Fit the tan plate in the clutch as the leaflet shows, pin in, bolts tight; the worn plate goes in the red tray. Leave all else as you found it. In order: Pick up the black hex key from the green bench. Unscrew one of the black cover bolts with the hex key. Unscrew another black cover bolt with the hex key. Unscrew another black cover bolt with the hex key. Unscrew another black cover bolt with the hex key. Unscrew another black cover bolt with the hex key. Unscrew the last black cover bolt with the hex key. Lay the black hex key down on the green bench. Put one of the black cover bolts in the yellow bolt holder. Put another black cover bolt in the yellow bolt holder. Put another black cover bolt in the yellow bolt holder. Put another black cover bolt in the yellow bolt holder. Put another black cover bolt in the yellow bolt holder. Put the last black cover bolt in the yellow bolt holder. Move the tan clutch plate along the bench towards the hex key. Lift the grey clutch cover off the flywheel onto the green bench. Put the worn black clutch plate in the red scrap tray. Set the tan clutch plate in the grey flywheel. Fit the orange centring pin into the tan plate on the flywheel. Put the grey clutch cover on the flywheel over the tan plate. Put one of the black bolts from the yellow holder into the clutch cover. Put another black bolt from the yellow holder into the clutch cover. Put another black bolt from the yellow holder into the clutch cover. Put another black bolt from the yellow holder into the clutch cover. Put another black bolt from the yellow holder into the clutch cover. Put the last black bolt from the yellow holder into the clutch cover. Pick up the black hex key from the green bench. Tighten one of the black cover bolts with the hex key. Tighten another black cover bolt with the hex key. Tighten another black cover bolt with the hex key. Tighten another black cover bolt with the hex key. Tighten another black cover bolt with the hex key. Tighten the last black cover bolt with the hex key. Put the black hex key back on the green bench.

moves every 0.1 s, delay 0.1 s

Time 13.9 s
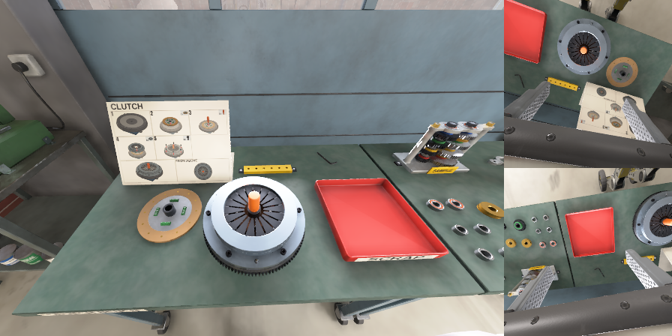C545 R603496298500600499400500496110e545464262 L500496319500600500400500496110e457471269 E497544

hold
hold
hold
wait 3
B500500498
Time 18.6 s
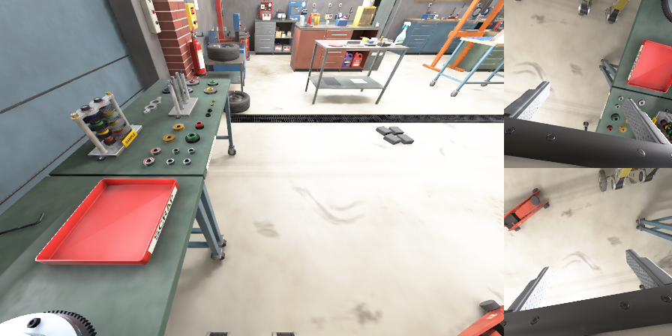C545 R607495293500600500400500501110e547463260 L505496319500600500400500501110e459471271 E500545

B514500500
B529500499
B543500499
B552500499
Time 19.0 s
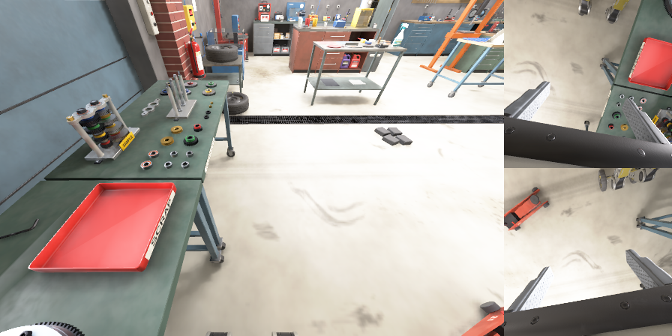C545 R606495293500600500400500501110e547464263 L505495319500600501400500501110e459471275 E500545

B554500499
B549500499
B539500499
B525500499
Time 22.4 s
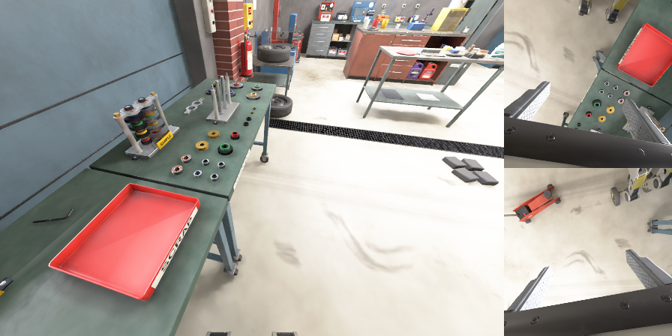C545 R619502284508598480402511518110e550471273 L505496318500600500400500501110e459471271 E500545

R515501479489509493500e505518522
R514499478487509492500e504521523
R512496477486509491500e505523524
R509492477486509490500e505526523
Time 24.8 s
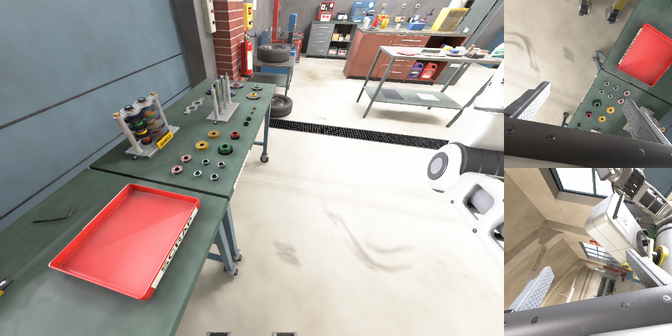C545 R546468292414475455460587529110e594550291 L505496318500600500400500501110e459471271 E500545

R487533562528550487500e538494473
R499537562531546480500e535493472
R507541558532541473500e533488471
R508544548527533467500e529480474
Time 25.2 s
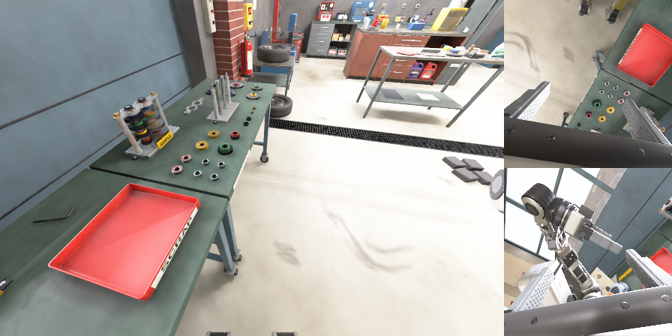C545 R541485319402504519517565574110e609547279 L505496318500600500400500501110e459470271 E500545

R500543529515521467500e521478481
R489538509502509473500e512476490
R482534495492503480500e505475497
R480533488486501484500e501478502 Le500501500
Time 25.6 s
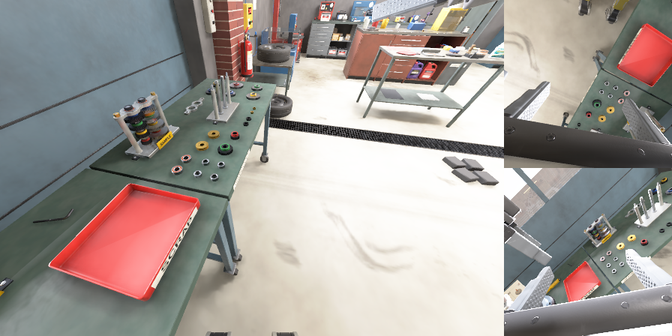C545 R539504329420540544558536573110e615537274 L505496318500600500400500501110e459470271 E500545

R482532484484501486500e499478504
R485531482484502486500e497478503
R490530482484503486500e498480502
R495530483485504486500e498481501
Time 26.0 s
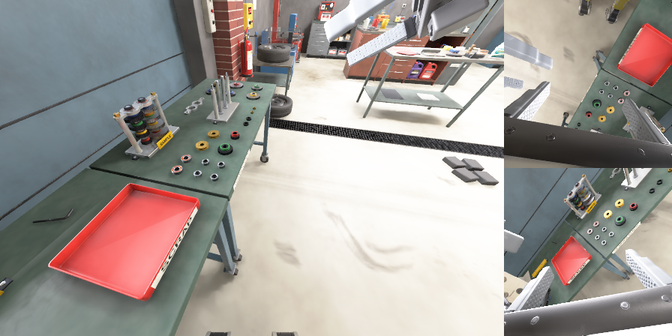C545 R532517322433566533568539562110e614528275 L505495318500600500400500501110e459471271 E500545

R500529484486506486500e499481499
R504527485487507486500e499481498
R507525486488507487500e499482497
R508523486489508487500e499483497
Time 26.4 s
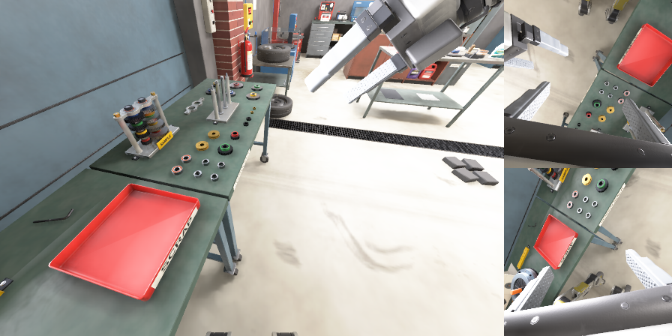C545 R532530315451584523581535547110e614520274 L505496318500600500400500501110e459471271 E500545

R510521487490508487500e498485498
R512519488490508488500e499486497
R514517488491509489500e499487496
R514514489493509490500e500488495
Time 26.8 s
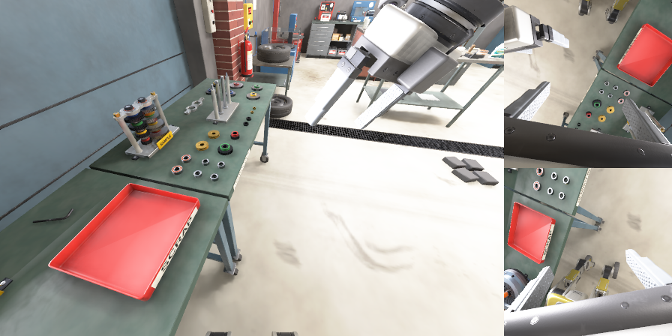C545 R536538310468593515591526533110e613515273 L505496318500600500400500501110e459471271 E500545

R514513490494508490500e500489495
R513511491494508491500e499490496
R513509491494507492500e499491496
R512508492495507492500e500491496
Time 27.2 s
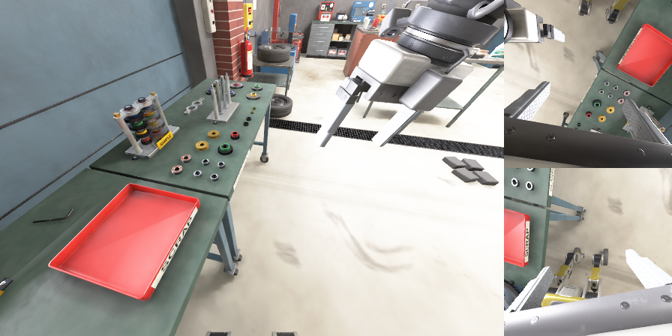C545 R543544305485599507598514517110e613509270 L505495318500600500400500501110e459471271 E500545

R511507493496506493500e499492497
R510506494497505494500e500494497
R509505495498505495500e500495497
R507503495498504496500e500496497
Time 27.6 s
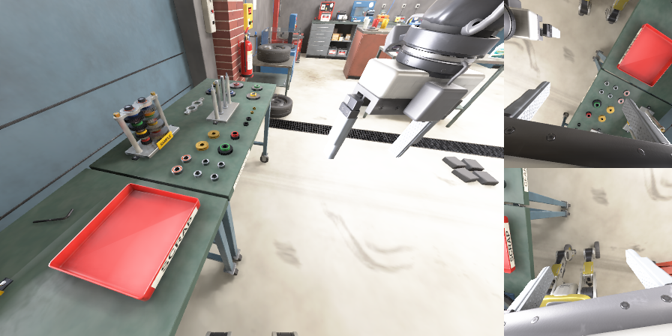C545 R547548302495600502600505508110e613506269 L505496318500600500400500501110e459471271 E500545

R506502496498503497500e500497498
R504502498499502497500e500498499
R503501499499502498500e500498499
hold
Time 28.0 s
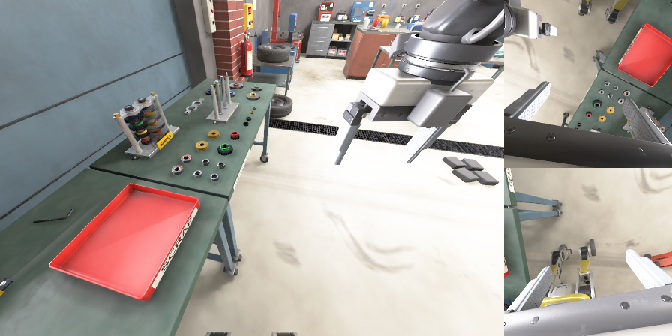C545 R550548300500600500600500503110e613505268 L505495318500600500400500501110e459471271 E500545

R500500500
hold
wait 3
L501501502500501499500
L502503504501502499500
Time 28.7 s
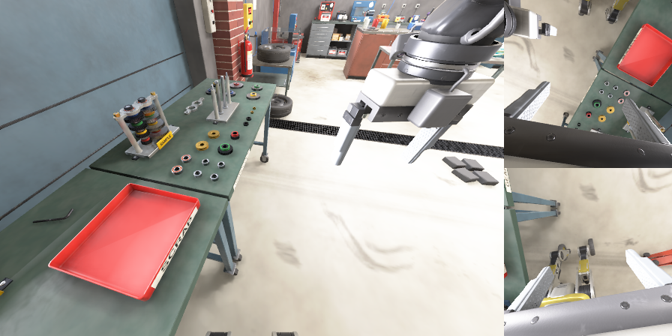C545 R550548300500600500600500503110e613505268 L505495319500600500400500501110e459471271 E500545

L503505507502504498500
L505507509503505497500
L506509512503507496500
L507510514504508495500
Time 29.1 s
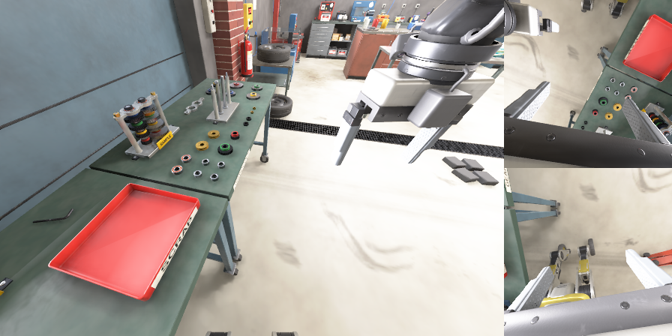C545 R550548300500600500600500503110e613505268 L507499323505600504401504509110e458472273 E500545

L509511516505510494500e490505510
L511512518506511493500e489507512
L513512520508513492500e488507512
L515512520510514492500e487507512
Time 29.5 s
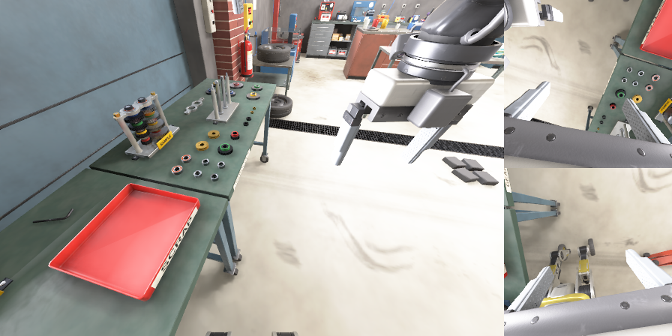C545 R550548300500600500600500503110e613505268 L511503329514598510404512524110e455473276 E500545

L517511520511515491500e487509513
L519509521512517490500e486510513
L521506521514518488500e484512514
L523502520517518487500e482513514
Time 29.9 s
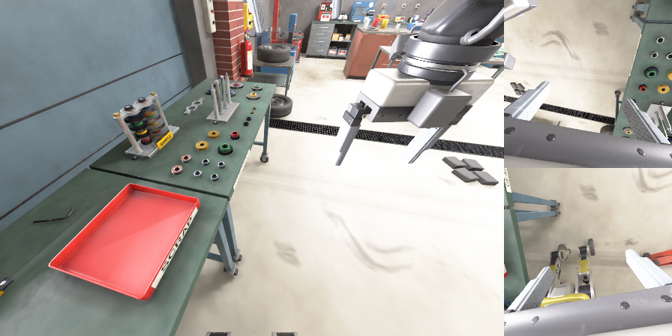C545 R550548300500600500600500503110e613505268 L520508339535591522417519553110e447479284 E500545

L524497519519519486500e482515514
L525491517522519485500e481516514
L524484515524519484500e480518513
L522476512527518483500e479520513
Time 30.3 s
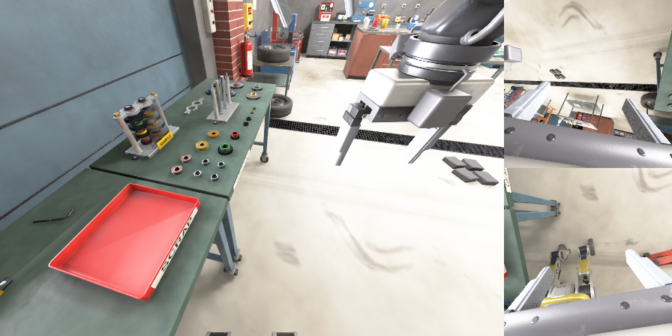C545 R550548300500600500600500503110e613505268 L531504347562571534441513580110e439486290 E500545

L518468510530517482500e477521512
L512461508533515480500e476523511
L502456508534511479500e475526510
L489454512534506479500e473530509
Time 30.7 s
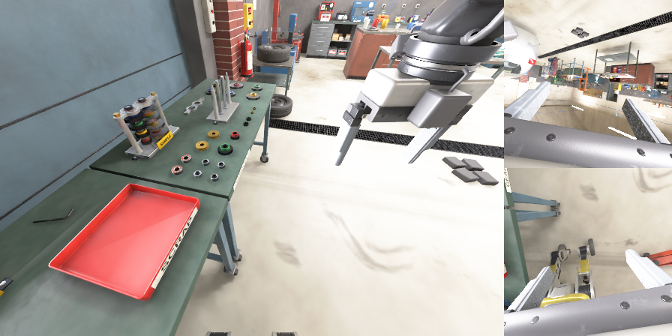C545 R550548300500600500600500503110e613505268 L536488351585529543460485590110e429496295 E500545

L472459519534500478500e471533508
L455470528532495479500e468538505
L441484533530490481500e467542502
L432496531529488483500
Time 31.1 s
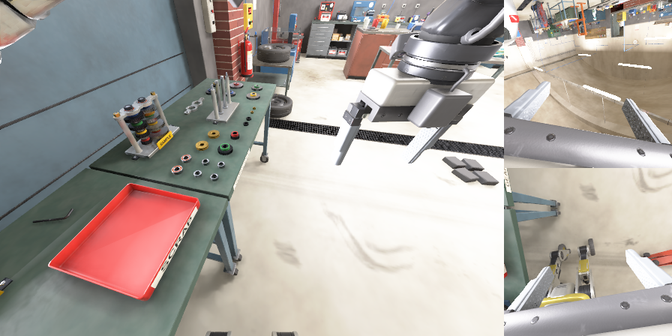C545 R550548300500600500600500503110e613505268 L521474360586485550449460576110e419507297 E500545

L428506521530488487500
L425510510534486493500e466543487
L425511498539482500500e465540481
Re500499500 L427511488543478508500e466531475
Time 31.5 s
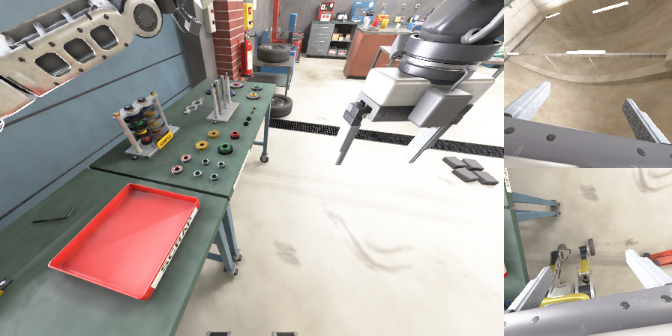C545 R550548300500600500600500503110e613505268 L489477367571448548430440538110e404526293 E500545

L430509482545474515500e468523472
L432509478544471519500e468518467
L435512476543471522500e470515464
L438518474541472526500e473510464
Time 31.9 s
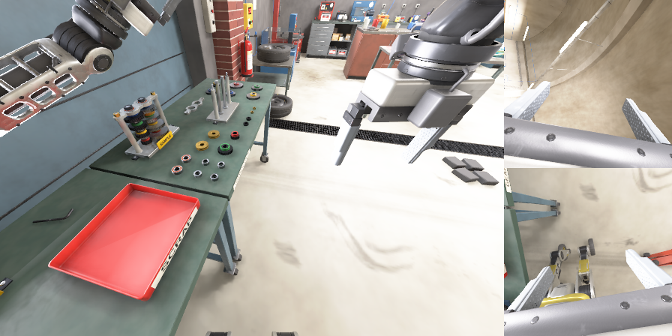C545 R550548300500600500600500503110e613505268 L459482359568436536447423463110e389537281 E500545

L442527474537474529500e474507459
L446537473533476532500e476504456
L451545474528480536500e479499455
L455551474522484539500e483496456
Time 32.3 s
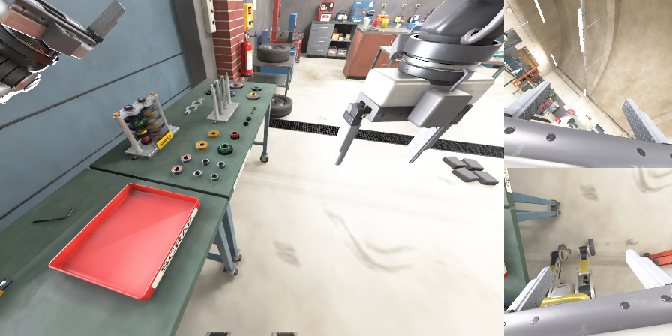C545 R550548300500600500600500503110e613505268 L432499346584457534510451413110e375540258 E500545

L457555474518487541500e486490457
L457555473514491542500e490483460
L457552471510494543500e493479463
L456549470505497543500e496477467
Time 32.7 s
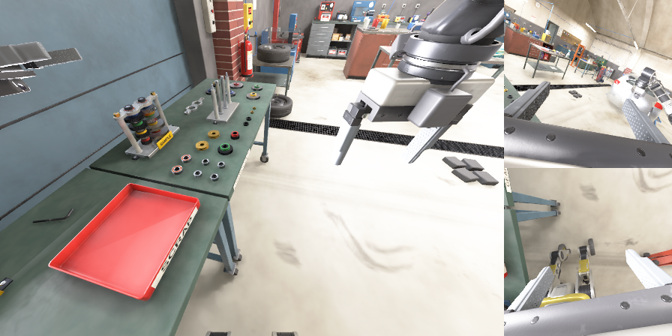C545 R550548300500600500600500503110e613505268 L415520335591499541541485410110e371536244 E500545

L455544468501500542500e499476473
Re499498500 L454537467498503540500e501473477
L455530467496504538500e503471480
L454524466493506538500e505470484
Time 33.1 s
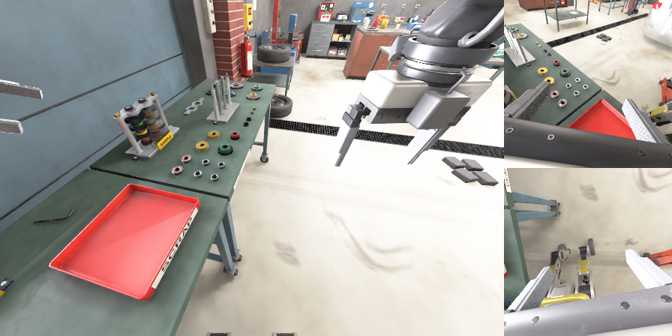C545 R550549300500600500600500503110e613505268 L393540320572557540539514409110e370522229 E500545

L456514466492506534500e506471488
L460508468490506530500e507473491
L463501471489505527500
L467496474489505525500
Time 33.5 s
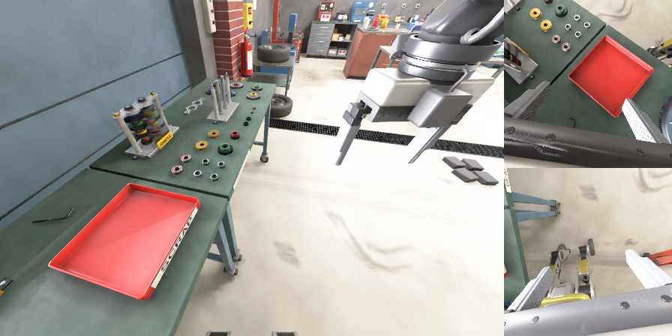C545 R550548300500600500600500503110e613505268 L375543306540588524523516404110e373509225 E500545

L472493476490505522500
L476491479490504518500
L480490483491504516500
L484490486492503513500
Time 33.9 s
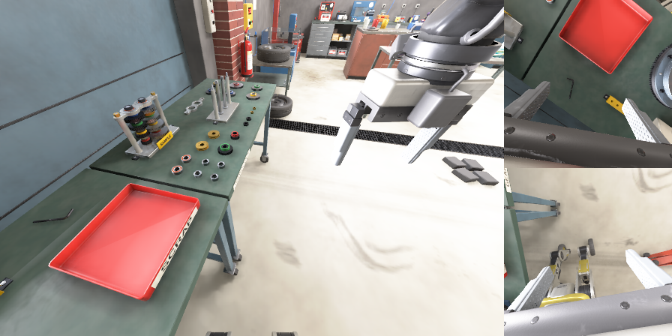C545 R550548300500600500600500503110e613505268 L363540296513599508512507401110e376500224 E500545

L488491489494502510500
L491492492495502508500e503494501
L494495495496501505500
L496498498
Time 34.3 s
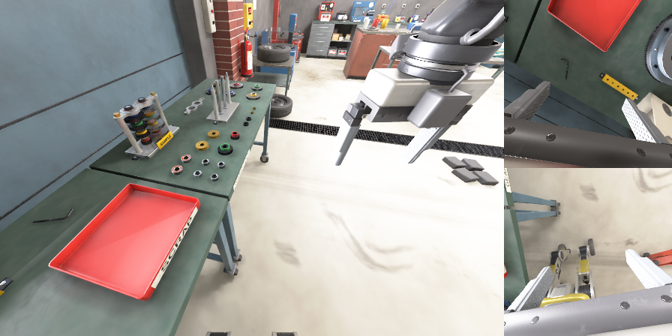C545 R550548300500600500600500503110e613505268 L359536293501600500509500400110e378497225 E500545

L498499499500500501500
hold
hold
L498510503500500500460
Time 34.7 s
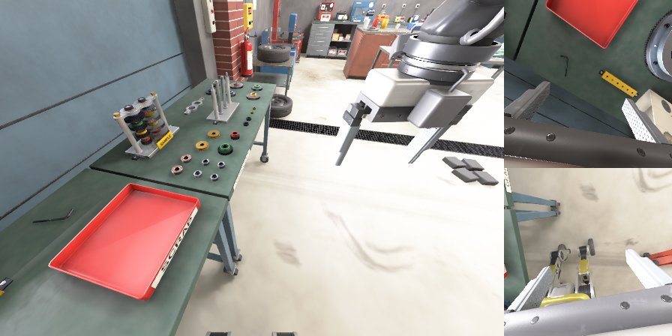C545 R550548300500600500600500503110e613505268 L359536292500600500509500400110e378497225 E500545

L494521506500500500460
L485535513500500500460
L478545519500500500460
L475551522
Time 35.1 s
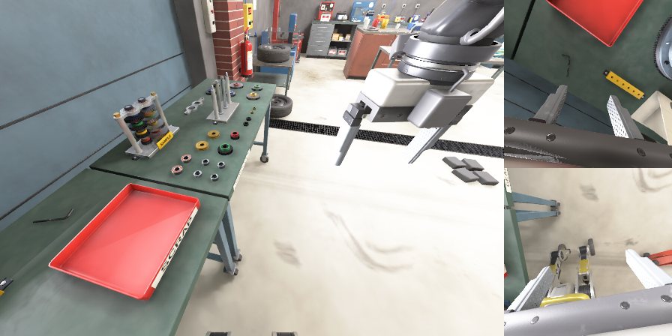C545 R550548300500600500600500503110e613505268 L353550298500600500509500400032e375503229 E500545

L475551522
L478551519
L482549516
L489550511
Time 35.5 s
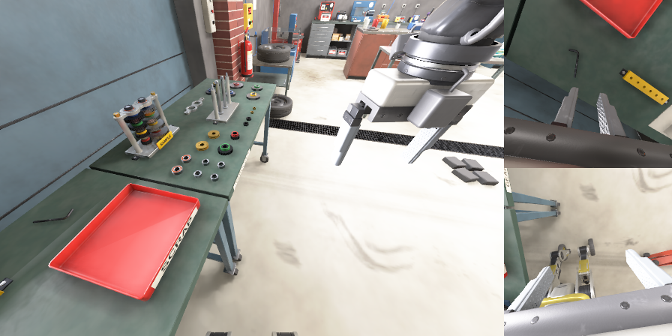C545 R550548300500600500600500503110e613505268 L344570305500600499509499400030e373511238 E500545

L498553505
L500550504e499511512
L495543507e504501524
L491536510e507499532
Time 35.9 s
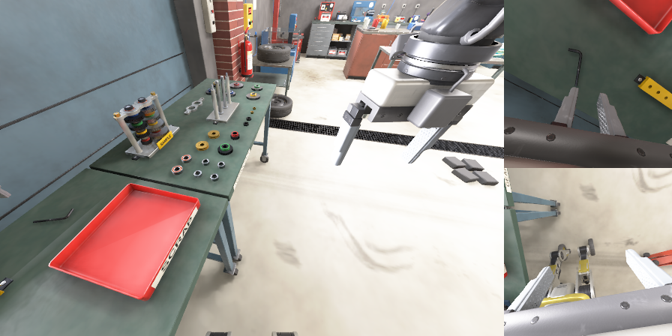C545 R550548300500600500600500503110e613505268 L342594308500600500509500400030e373516247 E500545

L493529509
L496522505
L498511501
L499503500
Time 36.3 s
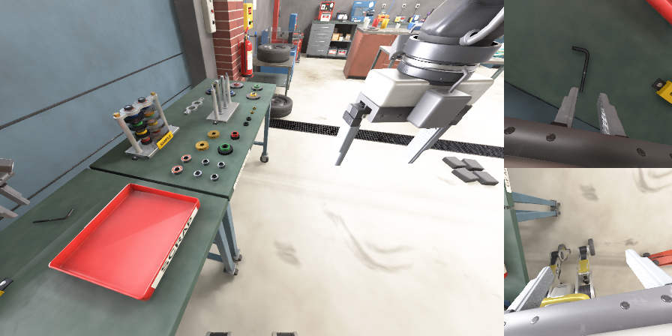C545 R550548300500600500600500503110e613505268 L340604311500600500509500400030e375519255 E500545

hold
hold
L498508500500499500500
L497515501
L496518502499498500500
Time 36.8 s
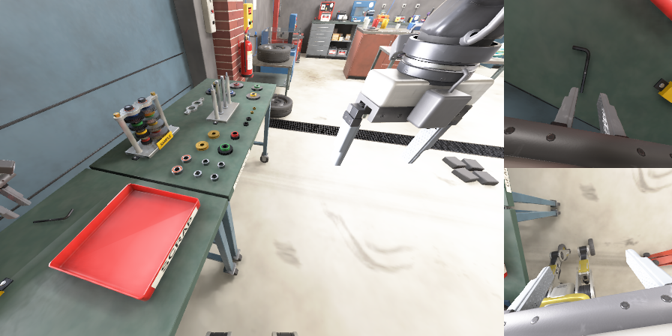C545 R550548300500600500600500503110e613505268 L339605311500600500510500400030e374519256 E500545

L496517503500498500500
L498517502500499499500e507506517
L498513501500499500500e512497524
L497505501500499501500e510494517
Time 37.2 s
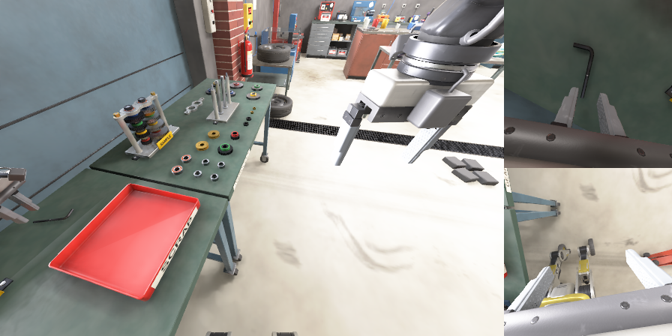C545 R550548300500600500600500503110e613505268 L338613311501600499512499401030e378522265 E500545

Le504497507
hold
hold
L505493498
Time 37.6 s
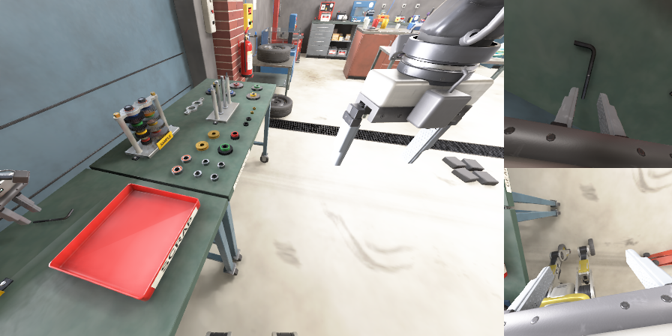C545 R550549300500600500600500503110e613505268 L337614312500600499513499401030e379522267 E500545

L510486496
L515479493501499500500
L519475491
L522473490500499500500
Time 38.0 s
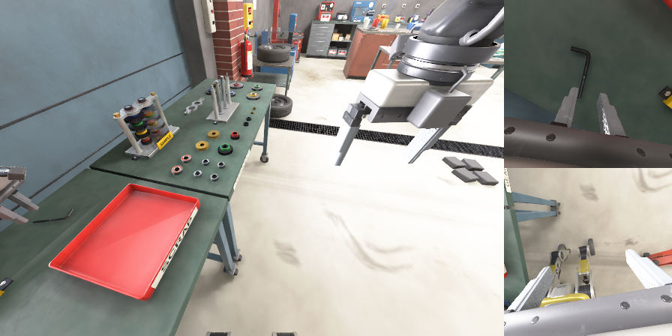C545 R550549300500600500600500503110e613505268 L341609310500600500513500401030e379514262 E500545

L521474491e508467488
L516479492
L511485494
L506492497
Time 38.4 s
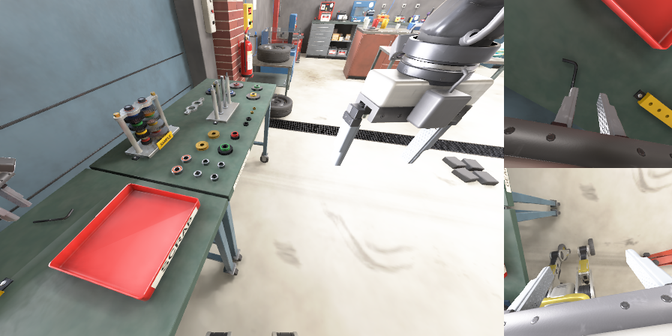C545 R550549300500600500600500503110e613505268 L350597305500600501514501401030e381499255 E500545

hold
R500500500
L500500501500499500500
L500500500
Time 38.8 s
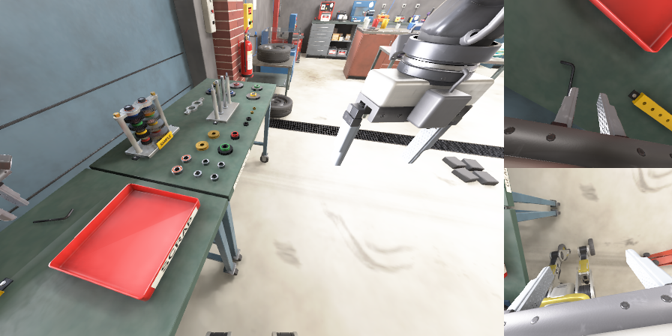C545 R550548300500600500600500503110e613505268 L351596305500600500515500401030e382498255 E500545

hold
hold
L499500500
L497499499
L495497497500499500500
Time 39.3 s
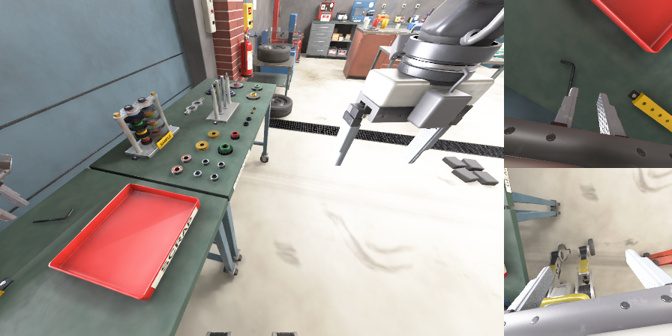C545 R550548300500600500600500503110e613505268 L351596305500600500515500401030e382498255 E500545

L493495495
L491494493501498500500e496500487
L490493491501497501500e494502484
L488493489501497500500e494502483
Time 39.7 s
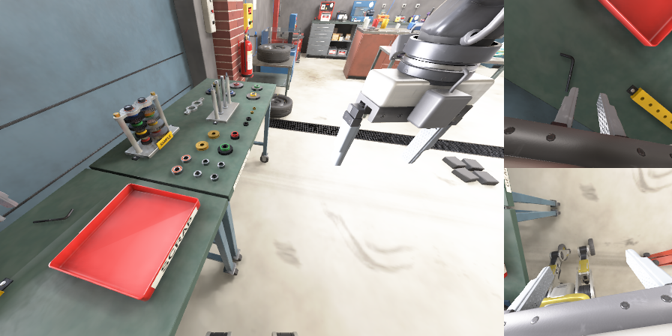C545 R550548300500600500600500503110e613505268 L347593302499600501518502402030e380498250 E500545

L488493487501497500500e494502483
L487494486501497500500e494504481
L488496485501497500500e493507480
L488498485501496499500e493508480
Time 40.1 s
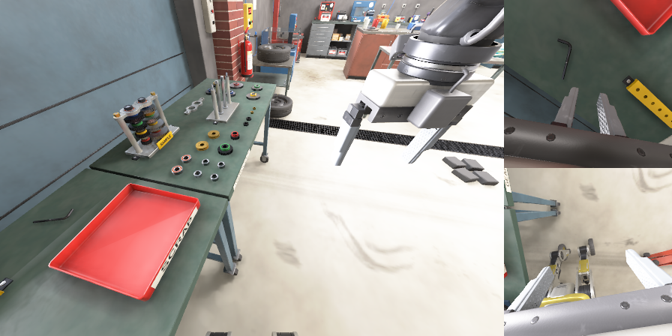C545 R550548300500600500600500503110e613505268 L341590296499600503523503403030e377500242 E500545

L490500484501496498500e493510481
L491502485500497498500e493513481
L493504486500497498500e493516481
L495507488500497498500e493518483
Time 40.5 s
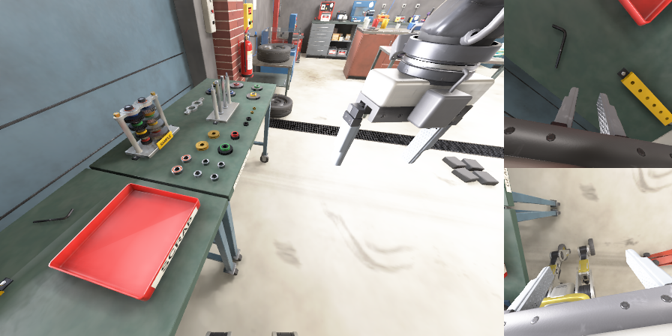C545 R550548300500600500600500503110e613505268 L338591290502600504527504404030e375504235 E500545

L498509491500498498500e494518486
L500510494500499497500e494520489
L502511497499500497500e495522491
L503511500499501498500e495522495
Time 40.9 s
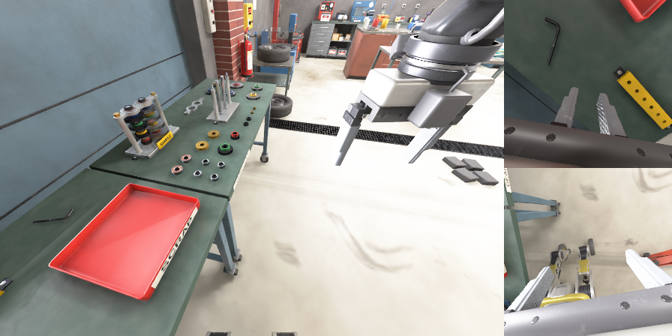C545 R550548300500600500600500503110e613505268 L337595287506600504530502405030e371515228 E500545

L505511504499501498500e496523497
L506509507499502498500e497521500
L507508510499502499500e497519504
L507506513499503499500e498518507
